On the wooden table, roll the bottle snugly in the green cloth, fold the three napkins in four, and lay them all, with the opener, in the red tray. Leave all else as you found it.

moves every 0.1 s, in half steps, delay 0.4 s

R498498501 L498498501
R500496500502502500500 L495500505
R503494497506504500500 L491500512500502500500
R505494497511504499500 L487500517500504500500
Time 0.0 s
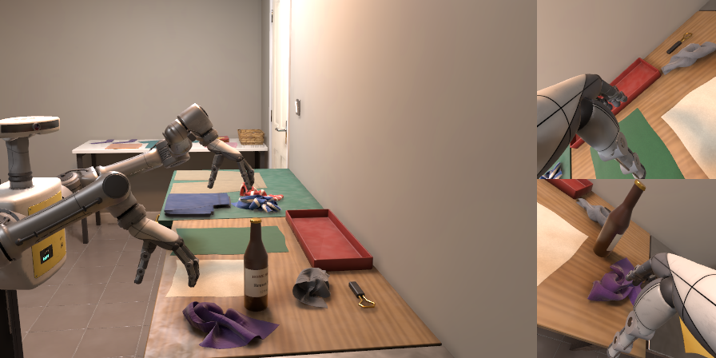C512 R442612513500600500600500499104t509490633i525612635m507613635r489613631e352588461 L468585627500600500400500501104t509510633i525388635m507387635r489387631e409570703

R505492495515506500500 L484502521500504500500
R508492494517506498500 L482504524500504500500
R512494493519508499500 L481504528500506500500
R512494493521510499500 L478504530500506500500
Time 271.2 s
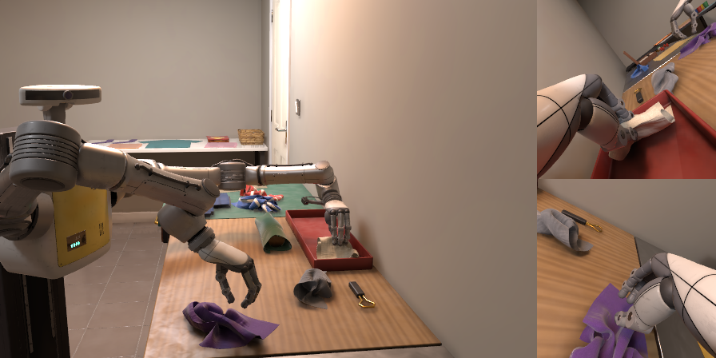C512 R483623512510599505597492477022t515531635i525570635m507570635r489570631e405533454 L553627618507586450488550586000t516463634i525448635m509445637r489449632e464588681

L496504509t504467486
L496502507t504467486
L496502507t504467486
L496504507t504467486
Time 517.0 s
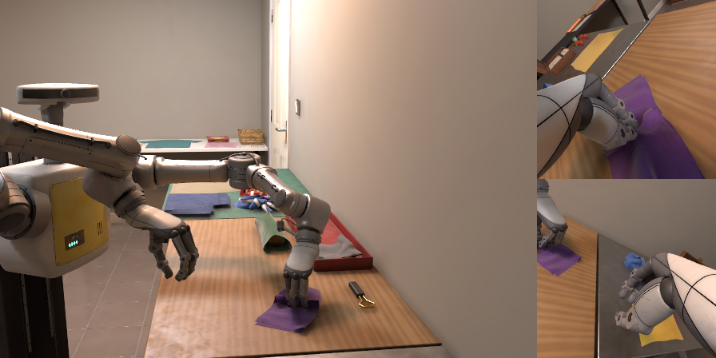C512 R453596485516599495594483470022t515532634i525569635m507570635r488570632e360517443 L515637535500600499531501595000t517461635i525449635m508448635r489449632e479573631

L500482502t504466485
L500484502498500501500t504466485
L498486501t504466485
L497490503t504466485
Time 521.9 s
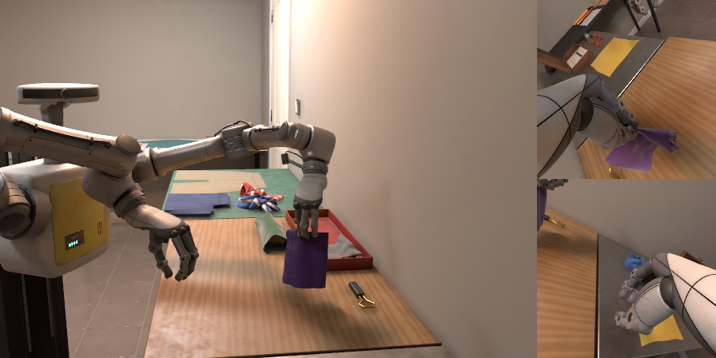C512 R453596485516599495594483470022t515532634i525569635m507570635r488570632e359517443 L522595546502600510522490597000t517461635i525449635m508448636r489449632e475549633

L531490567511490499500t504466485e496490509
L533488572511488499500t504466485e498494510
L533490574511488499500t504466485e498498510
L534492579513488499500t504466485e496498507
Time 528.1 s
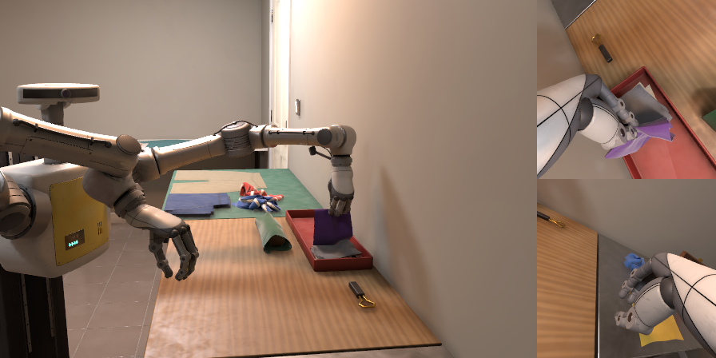C512 R453596485516599495594483470022t515532634i525569635m507570635r488570632e359517443 L550605625494589545487454588000t517461635i525449635m509448636r489449632e472551656

Lt504467485
Lt504467485
Lt504467485
Lt504467485
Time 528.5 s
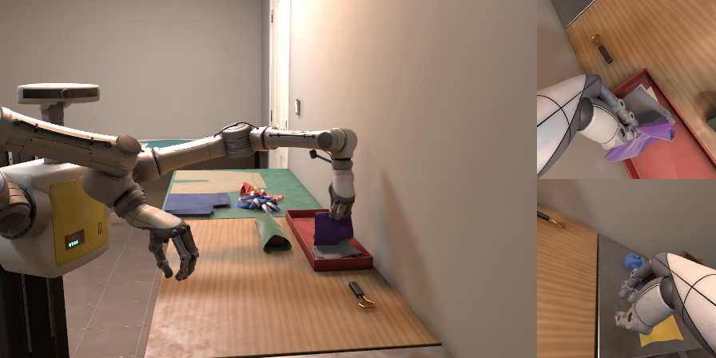C512 R453596485516599495594483470022t515532634i525569635m507570635r488570632e359517443 L550607622494589545487454588000t517461635i525449635m509448636r489449632e473552655

Lt504467485
L496500501498500500500t504467485e504496491
L496508499496500499500t504467485e503502497
L499514496494500499500t504467485
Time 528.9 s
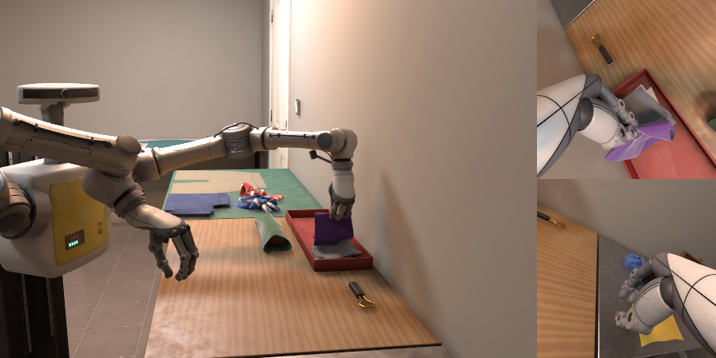C512 R453596485516599495594483470022t515532634i525569635m507570635r488570632e359517443 L550607622494589545487454588000t517461635i525449635m509448636r489449632e473553655

L500520494490500500500t504467485
L500520492488500499500t504467485
L500518492486500497500t504467485
L498518491486500497500t504467485
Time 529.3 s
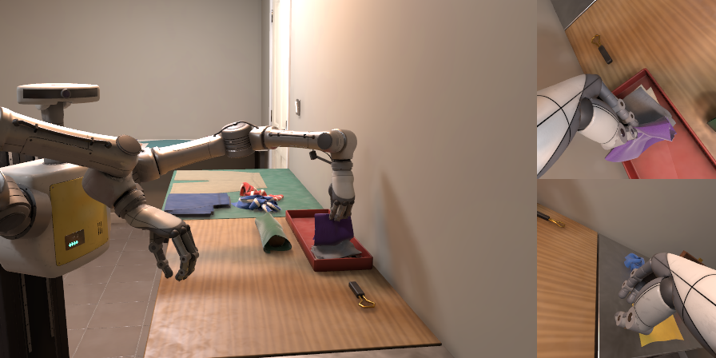C512 R453596485516599495594483470022t515532634i525569635m507570635r488570632e359517443 L550608622494590544487456589000t517461635i525449635m509448636r489449632e473552655

L498514491486500497500t504467485
L498512491486500499500t504467485
L500514492484500498500t504467485
L500514492484500496500t504467485
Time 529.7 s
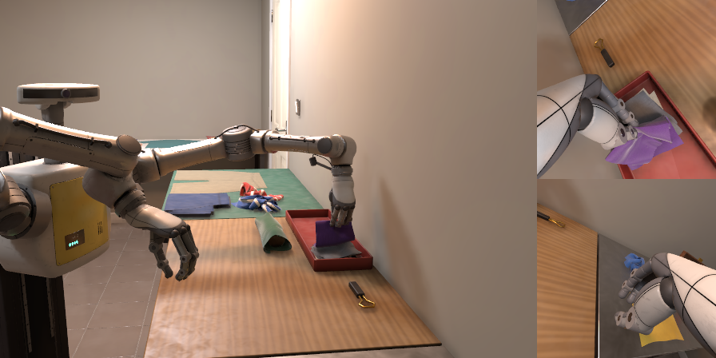C512 R453596485516599495594483470022t515532634i525569635m507570635r488570632e360517443 L551613620495593537487463592000t517461635i525449635m509448636r489449632e473555658

L500514494486500499500t504467485
L500512494486500499500t504467485
L500514494484500496500t504466485
L499514496484498496500t504466485
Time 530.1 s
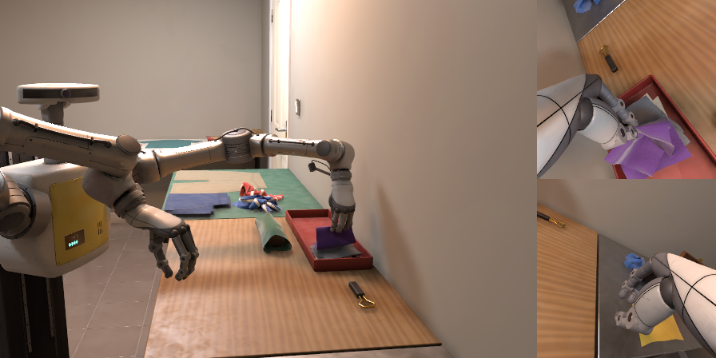C512 R453596485516599495594483470022t515532634i525569635m507570635r488570632e359517443 L551616618496596526487473595000t517461635i525449635m509448636r489449632e472558661

L497512495484500498500t504466485
L497512495486500499500t504466485
L499512498486500497500t504466485
L498514500486500497500t504466485e499510506
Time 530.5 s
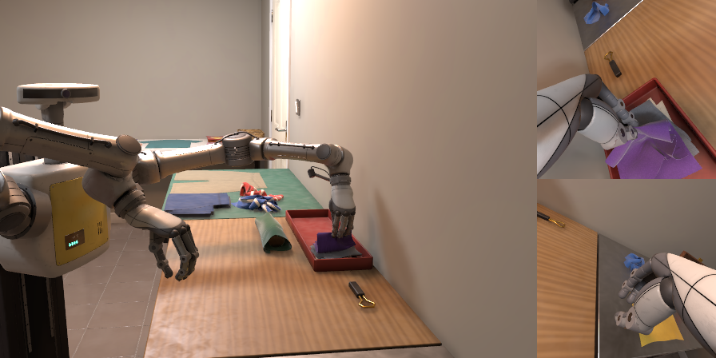C512 R453596485516599495594483470022t515532634i525569635m507570635r488570632e359517443 L552620616498599516486484598000t517461635i525449635m509448636r489449632e472562664

L498510500488500497500t504466485e501510502
L497508497490500500500t504466485
L497508497492500500500t504466485
L498504500494500499500t504466485
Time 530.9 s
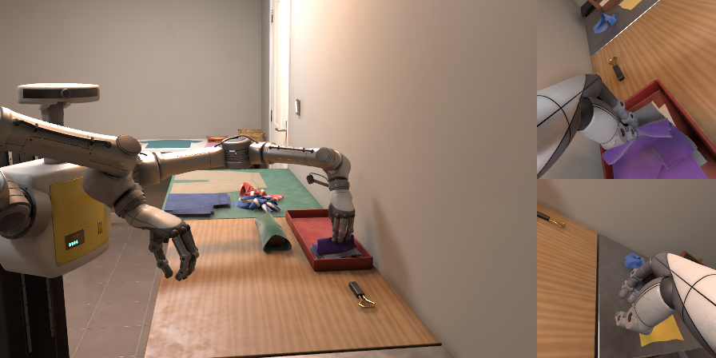C512 R453596485516599495594483470022t515532634i525569635m507570635r488570632e359517443 L552623614499600505486495599000t517461635i525449635m509448636r489449632e471565668

Lt504466485
Lt504466485
Lt504466485
Lt504466485
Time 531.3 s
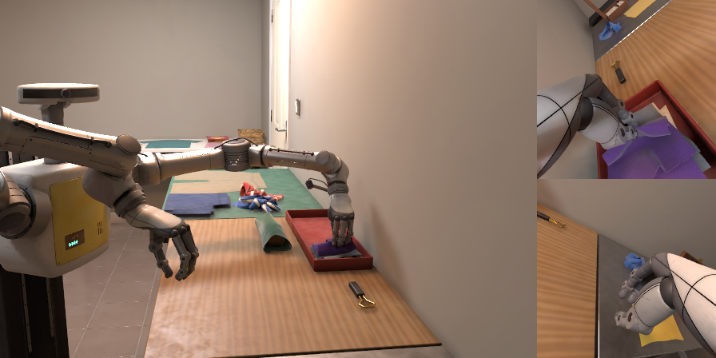C512 R453596485516599495594483470022t515532634i525569635m507570635r488570632e359517443 L552626613500600497486503599000t517461635i525449635m509448636r489449632e470567669

L498496500502500500500t504466485
L498494500506500501500t504466485
L497490497512500501500t504466485
L497484497516500502500t504466485
L497480497520500503500t504466485
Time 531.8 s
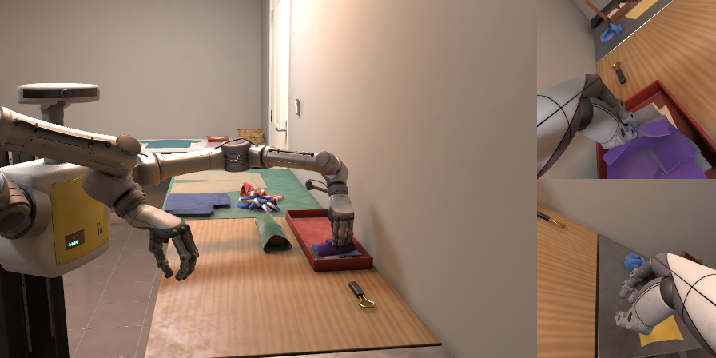C512 R453596485516599495594483470022t515532634i525569635m507570635r488570632e360517443 L552626614500600496486504599000t517461635i525449635m509448636r489449632e470568670

L498480500524500504500t504466485
L498478500524500504500t504466485
L498480500526500502500t504466485
L498480501526500502500t504466485
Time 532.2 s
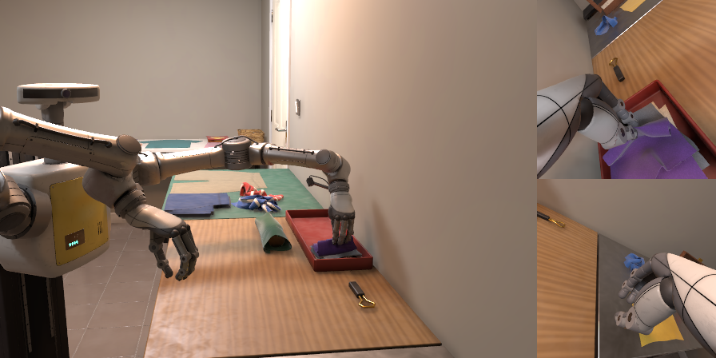C512 R453596485516599495594483470022t515532634i525569635m507570635r488570632e360516443 L552624614499600506486494599000t517461635i525449635m509448636r489449632e471565667

L496480501526500504500t504466485
L495480503526500504500t504466485
L495482503526500504500t504467485
L497482503526500504500t504466485
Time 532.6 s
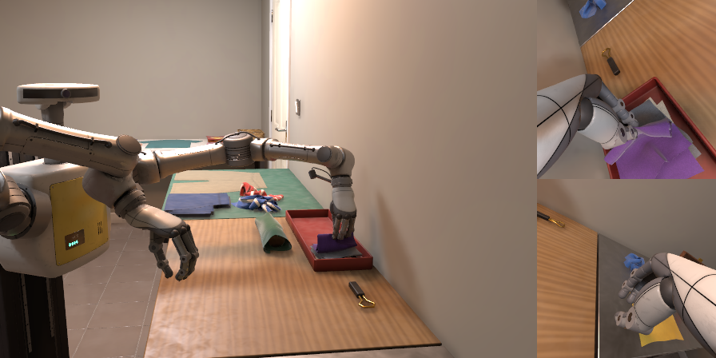C512 R453596485516599495594483470022t515532634i525569635m507570635r488570632e360516443 L552620615496597524486476596000t517461635i525449635m509448636r489449632e473561661

L495484503524500502500t504466485e510488451
L495486503524500502500t504466485e510490451
L497488503526500504500t504466485e508500444
L497492503526502504500t504466485e510504443
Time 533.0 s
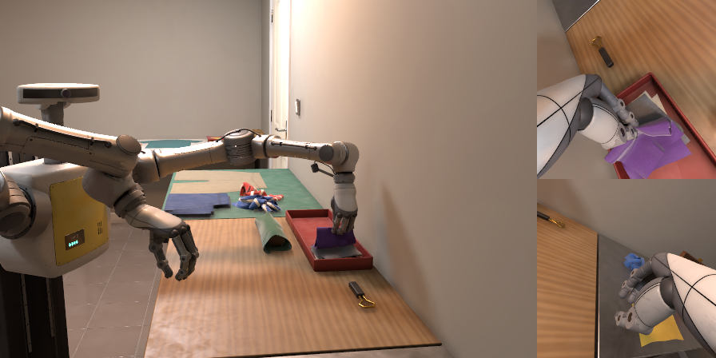C512 R453596485516599495594483470022t515532634i525569635m507570635r488570632e360516443 L552616616493590542487457590000t517461635i525449635m509448636r489449632e475557653

L498496501522502503500t504466485
L498496501518500502500t504466485
L495496503514500501500t504466485
L495498503510500500500t504466485
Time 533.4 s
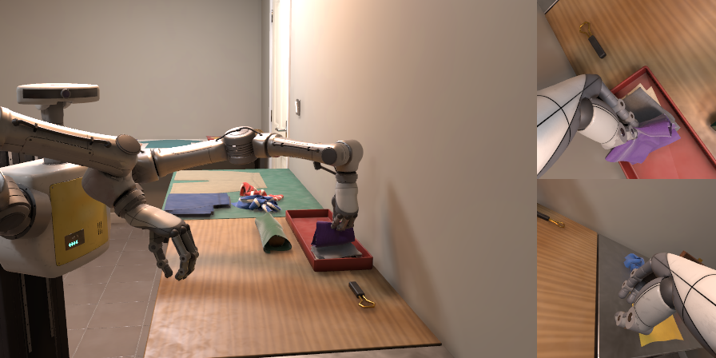C512 R453596485516599495594483470022t515532634i525569635m507570635r488570632e359517443 L551613617491581558489441580000t517461635i525449635m509448636r489449632e476555643

L496498501t504466485
Lt504466485
Lt504466485
Lt504466485
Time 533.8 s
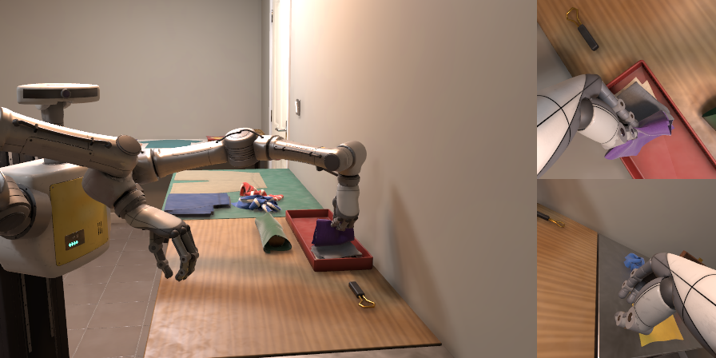C512 R453596485516599495594483470022t515532634i525569635m507570635r488570632e359517443 L551612618490573568490431572000t517461635i525449635m509448636r489449632e477555636

Lt504466485
Lt504466485
L497500503t504466485
Lt504466485
Lt504466485
L496498501t504466485
Lt504466485
Lt504466485
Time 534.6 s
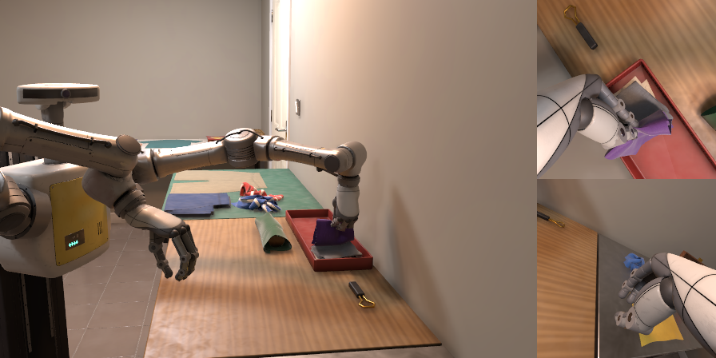C512 R453596485516599495594483470022t515532634i525569635m507570635r488570632e359517443 L551612618490572569490430571000t517461635i525449635m509448636r489449632e477556635

L496502499t504466485
L497506497t504466485
L497510495502500500500t504466485
L498514491t504466485
L499516489502500500500t504466485
L498516491502500499500t504466485
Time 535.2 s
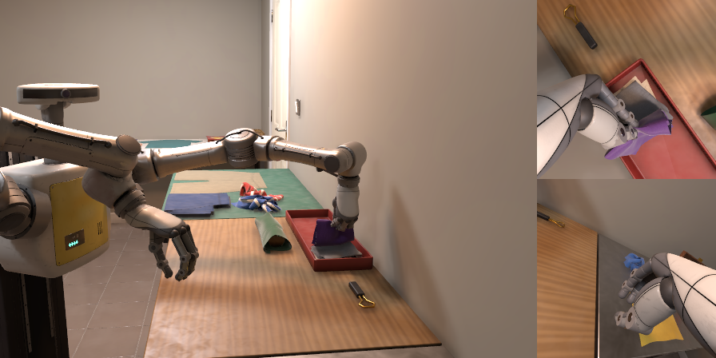C512 R453596485516599495594483470022t515532634i525569635m507570635r488570632e359517443 L551613618490572569490431571000t517461635i525449635m509448636r489449632e477556636

L498516491504500499500t504466485
L499516489t504466485
L499516489504500501500t504466485
L497516489504500501500t504466485
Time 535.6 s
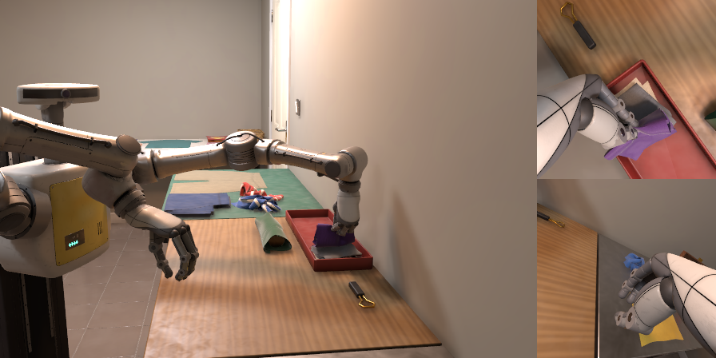C512 R453596485516599495594483470022t515532634i525569635m507570635r488570632e359517443 L552616616490571570490430570000t517461635i525449635m509448636r489449632e477558633

L496516491504500501500t504466485
L498516491t504466485
L498518493502502499500t504466485
L497516495t504466485
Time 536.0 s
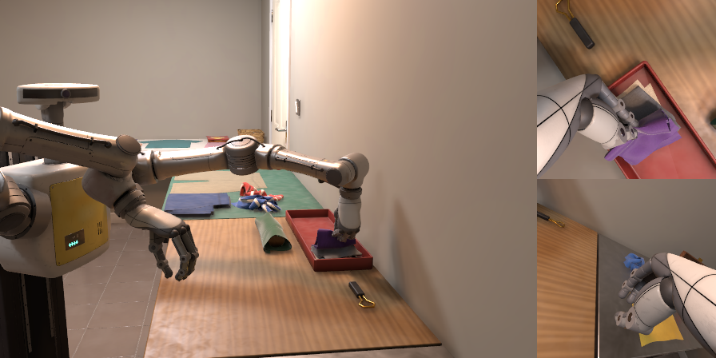C512 R453596485516599495594483470022t515532634i525569635m507570635r488570632e359517443 L552620614490569572490428568000t517461635i525449635m509448636r489449632e478561629

L497512497502500500500t504466485
L497508497t504466485
L494504499t504466485
L494500500t504466485
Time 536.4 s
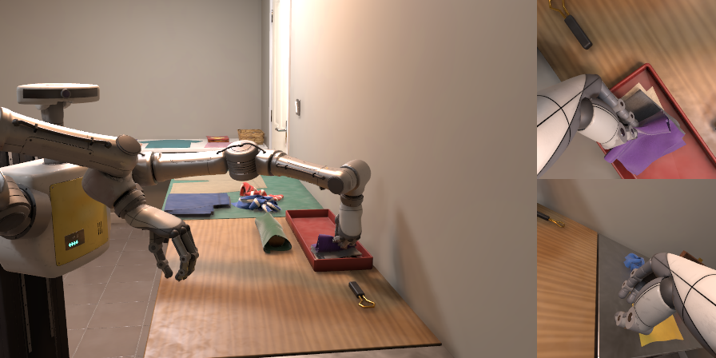C512 R453596485516599495594483470022t515532634i525569635m507570635r488570632e359517443 L552624612490567573491426567000t517461635i525449635m509448636r489449632e478564625

Lt504466485
Lt504466485
Lt504466485
Lt504466485
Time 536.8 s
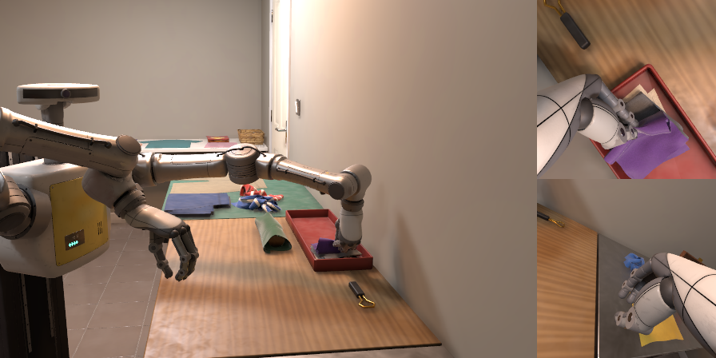C512 R453596485516599495594483470022t515532634i525569635m507570635r488570632e359517443 L552626611489567574491425566000t517461635i525449635m509448636r489449632e478566623

Lt504468485i495516492m497510494r500499500
L496498501t502479492i497506497m498502497r500494500
L496500499498500500500t500497497i500491501m498489500r500487500
L497500497t499507500i500489500m499487500r500484500
L497500497498500500500t498511501i500485500m499487500r500489500
L497498497496500499500t498510501i500488500m500491500r500493500
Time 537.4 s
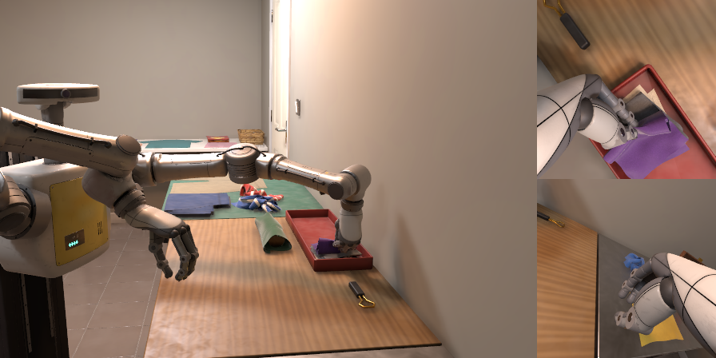C512 R453596485516599495594483470022t515532634i525569635m507570635r488570632e359517443 L552626611489567574491425566000t517461635i525448635m508447636r489448632e478566623

L497498497t499503500i500494500m500496500
L497498495498500500500i500499500m500497500
L497498495498500500500i500501500
L496496493496500499500
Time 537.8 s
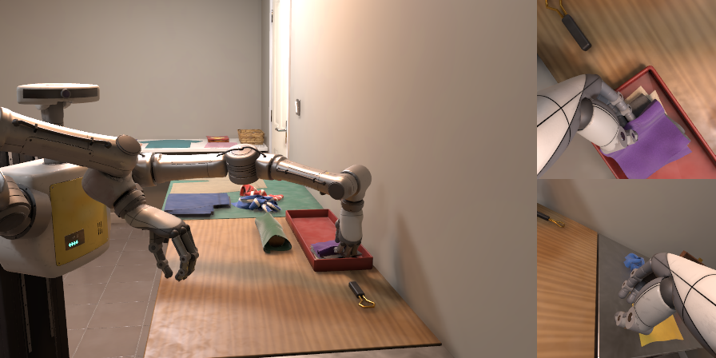C512 R453596485516599495594483470022t515532634i525569635m507570635r488570632e359517443 L553626610489568573491426567017t516467634i525433636m506434635r489432632e478566623

L496496491
L497496489498500500500m500497501
L498494485496500499500
L498492485496500499500
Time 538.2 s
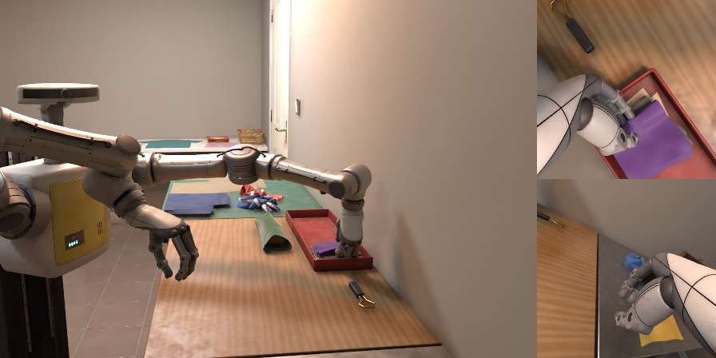C512 R453596485516599495594483470022t515532634i525569635m507570635r488570632e359517443 L553626608490569571490428569021t515468634i525430635m506432635r489430632e478566622

L497492487496500499500
L495488486494500499500
L495484486494500499500
L495480488494498499500m500501500
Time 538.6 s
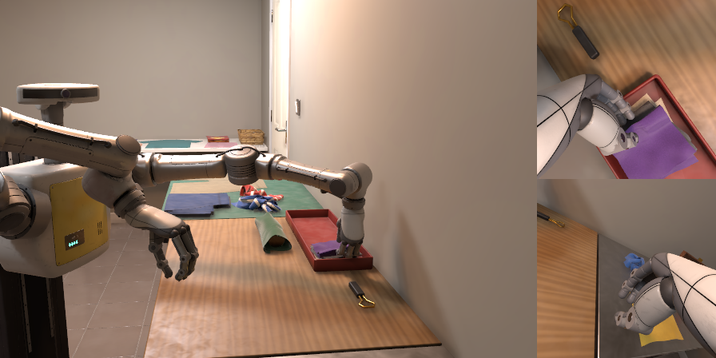C512 R453596485516599495594483470022t515532634i525569635m507570635r488570632e359517443 L553625605490571569490430571022t515468634i525431635m506430635r489430632e478566620

L493478488492498498500
L493476488490496498500
L493474486488494497500e500482494
L494474484486492497500e500482500
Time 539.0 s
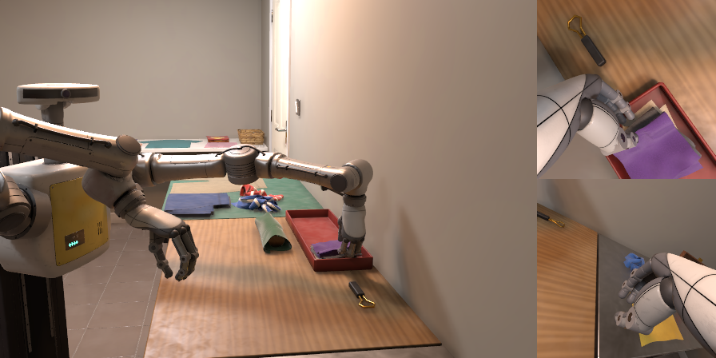C512 R453596485516599495594483470022t515532634i525569635m507570635r488570632e359517443 L554623601490574567489433573022t515468634i525431635m506429636r489430632e478565618

L492472484486490497500
L489472485486488497500
L489476487486488497500
L490478489486488497500
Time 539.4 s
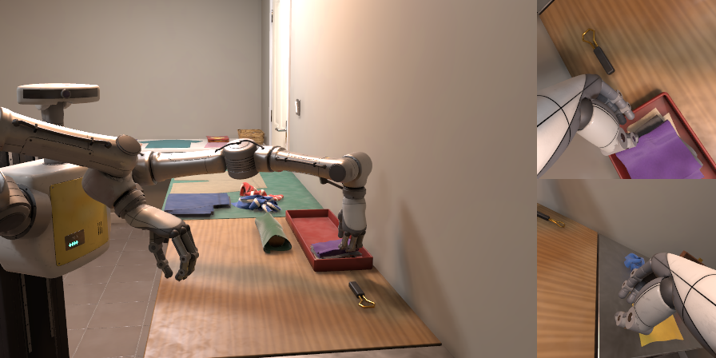C512 R453596485516599495594483470022t515532634i525569635m507570635r488570632e359517443 L553618598489579560485439578022t515468634i525431635m506430636r489430632e477561619

L494480490488488497500
L494484492490490498500
L493488494492494498500
L494492499
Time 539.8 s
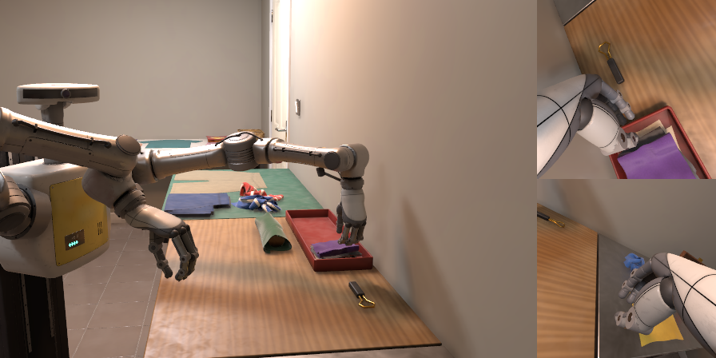C512 R453596485516599495594483470022t515532634i525569635m507570635r488570632e359517443 L552613593487585551477447582022t515468634i525431635m506430636r489430632e477557626

hold
hold
L498498493496494499500t500501500i500499500
L499498487495488497500t499504500i500496500m500496500r500496500
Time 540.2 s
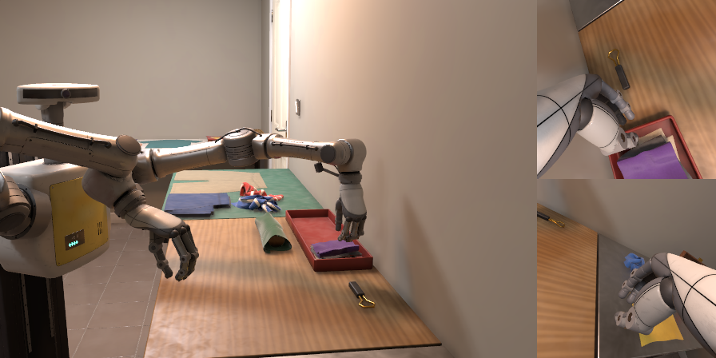C512 R453596485516599495594483470022t515532634i525569635m507570635r488570632e359517443 L551610591485588545471453583022t515468634i525431635m506430636r489430632e477554630

L500498484493484496500t499507500i500492500m500493500r500493500
L501498480491482496500t499509500i500491500m500491500r500491500
L502498476489480495500
L502498474489478493500i500497500
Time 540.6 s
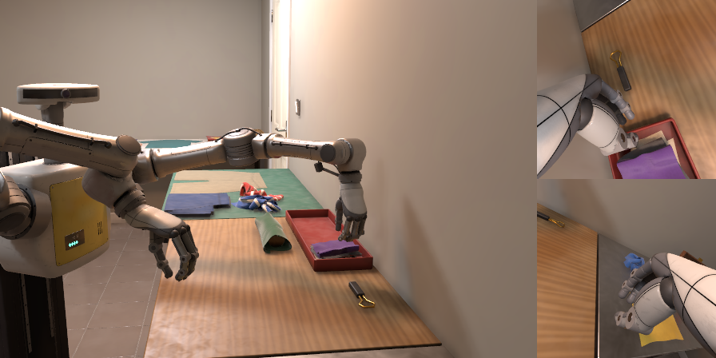C512 R453596485516599495594483470022t515532634i525569635m507570635r488570632e359517443 L551610590484589543468454583023t515469634i525430635m506430636r489429632e477554631

L501498471489474493500e497492503
L501496469487472493500
L501496469488470491500
R498498501 L501498469490468491500
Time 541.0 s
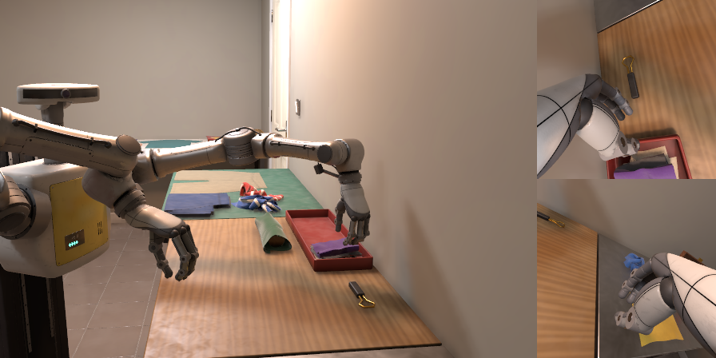C512 R453596485516599495594483470022t515532634i525569635m507570635r488570632e359517443 L552610584481592534455461581041t514478634i525421635m506421636r489420632e477554632

L501500469490468491500
L501500469490468489500
L503504472492466490500
L503508472492466490500e501492488
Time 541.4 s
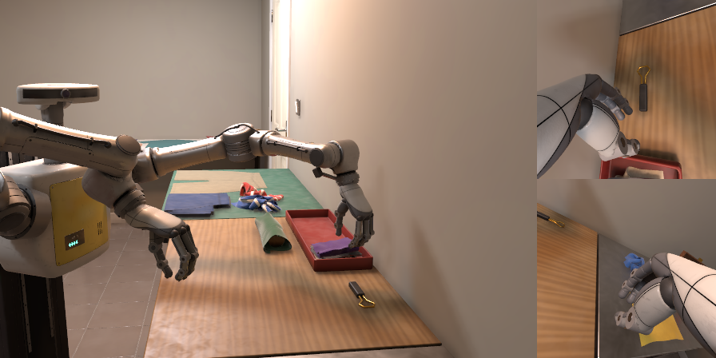C512 R453596485516599495594483470022t515532634i525569635m507570635r488570632e359517443 L553610577480596522436471571042t514478634i525420635m506420636r489420632e476551635

L503512472494468490500e500494484
L505514472495468488500e501496480
L504518474495466488500
L504520476496468491500
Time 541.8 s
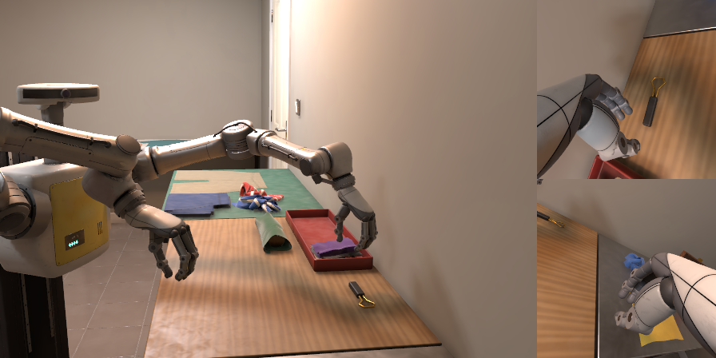C512 R453596485516599495594483470022t515532634i525569635m507570635r488570632e359517443 L554611570483598511418480554042t514478634i525420635m506420636r489420632e475549637

L503518480496470491500
L502518482498472491500
L503518486498474491500
L503518486500476494500
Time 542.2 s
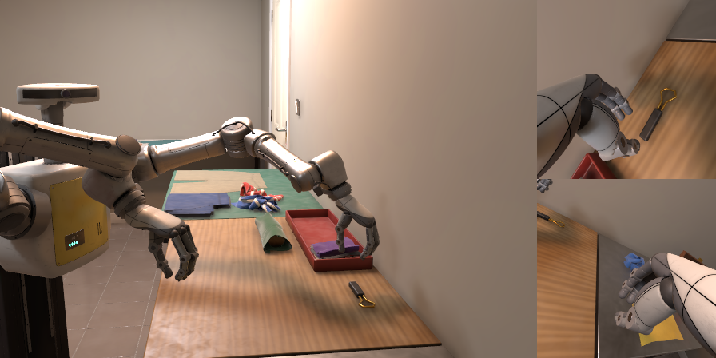C512 R453596485516599495594483470022t515532634i525569635m507570635r488570632e359517443 L556615563489599504406488533042t514478634i525420635m506420636r489420632e475547634

L503520488500476494500
L503522488500476494500
L502522492500476494500
L500522494500480494500e505514464
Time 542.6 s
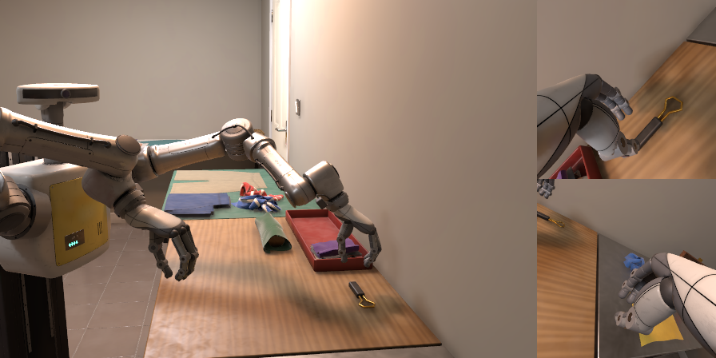C512 R453596485516599495594483470022t515532634i525569635m507570635r488570632e359517443 L557619559494600501401494513042t514478634i525420635m506420636r489420632e475548629

L500522494501486496500
L499522496500490498500
L500522500500494498500
L500522502
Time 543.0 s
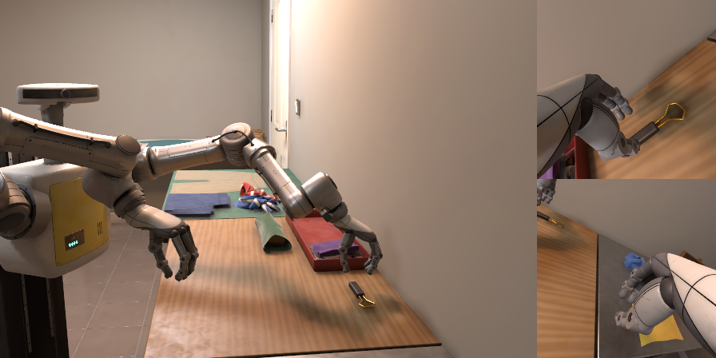C512 R453596485516599495594483470022t515532634i525569635m507570635r488570632e359517443 L558624556498600499400498494042t514478634i525420635m506420636r489420632e476551623

L497520503
L497516503
L498514501
L500516502
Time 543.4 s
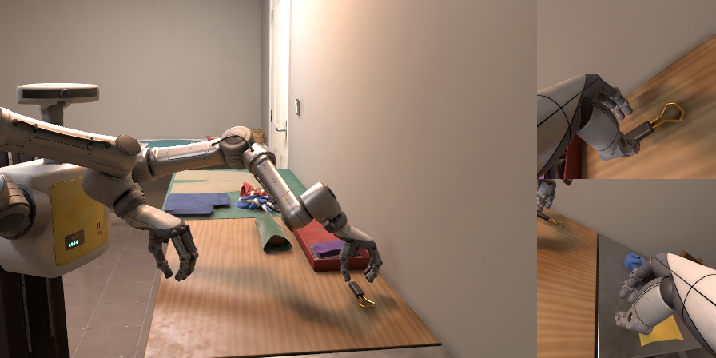C512 R453596485516599495594483470022t515532634i525569635m507570635r488570632e359517443 L559629555500600500401500488042t514478634i525420635m506420636r489420632e476553619

L500514502
L498512501
L498508501
L497508503
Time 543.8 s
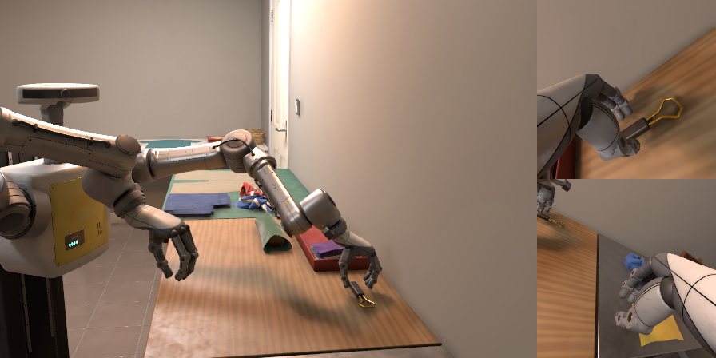C512 R453596485516599495594483470022t515532634i525569635m507570635r488570632e359517443 L558633555500600500401500488042t514478634i525420635m506420636r489420632e477556619

L497506503
L498504501
L500502502
hold
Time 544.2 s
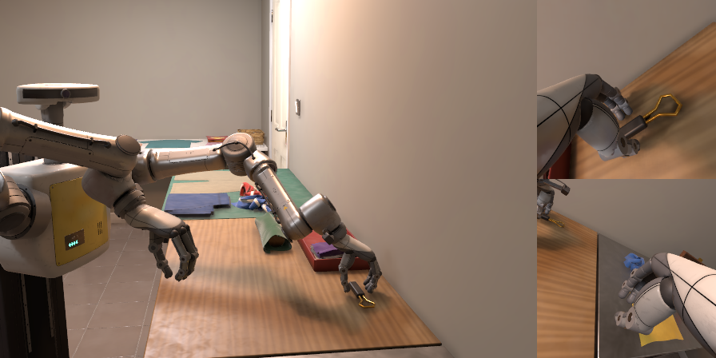C512 R453596485516599495594483470022t515532634i525569635m507570635r488570632e359517443 L559636555500600500401500488042t514478634i525420635m506420636r489420632e477558619

hold
hold
hold
hold
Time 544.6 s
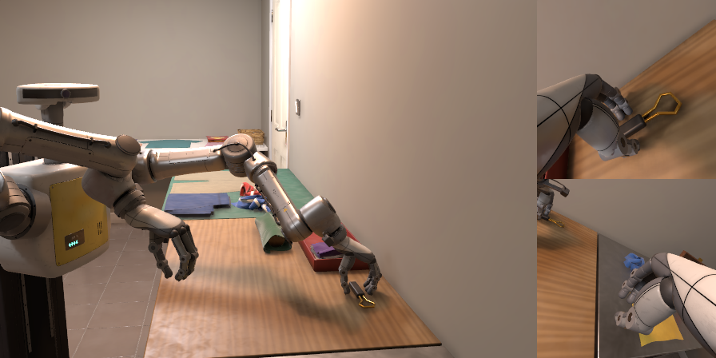C512 R453596485516599495594483470022t515532634i525569635m507570635r488570632e359517443 L559638555500600500401500488042t514478634i525420635m506420636r489420632e477559618

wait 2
Lt501495500i500504500m500504500r500504500
Lt501494500i500505500m500506500r500506500
Lt501494500i500505500m500506500r500506500
Lt501496500i500505500m500506500r500506500
Lt501496500i500505500m500506500r500506500
Lt501496500i500505500m500506500r500506500
Lt501496500i500505500m500506500r500506500
Lt501496500i500505500m500506500r500506500
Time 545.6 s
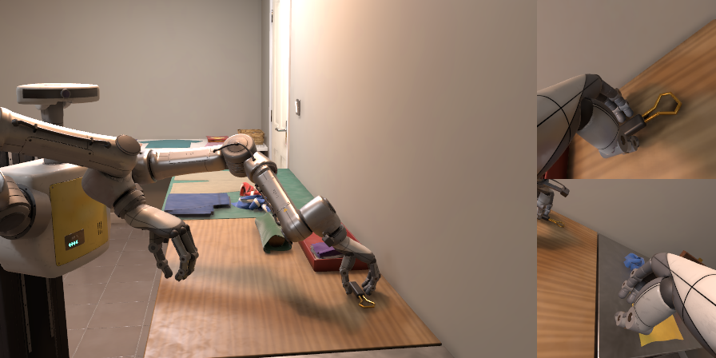C512 R453596485516599495594483470022t515532634i525569635m507570635r488570632e359517443 L559638555500600500401500488031t515473634i525425635m506426636r489425632e477559619

Lt500501500i500506500m500501499r500506500
Lt500498500i500501500m500502499r500505499
Lt501489497i500504498m500503498r500502499
Lt502480494i499507497m500506498r500502499
